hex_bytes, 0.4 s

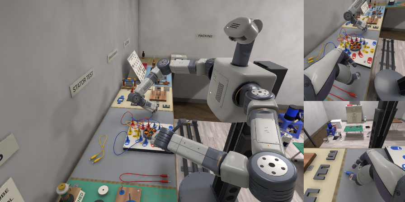R 37 703 1146, 20 78 59, 95 0 -32, 7, tips 14 31 124, 15 63 125, 7 43 74, -10 40 66, -21 39 60. L 94 588 634, 41 87 29, 58 0 -82, 9, tips 16 -30 124, 15 -64 125, 7 -43 74, -10 -41 66, -21 -39 60. Base. Camera 744, 2 48 88, 100 -3 0

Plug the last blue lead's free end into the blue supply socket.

7F67FC8538098027F5ED0800800800800800800800800800800800800800800800800800800800800800E84800800800800800800800800800800800800800800800800800800
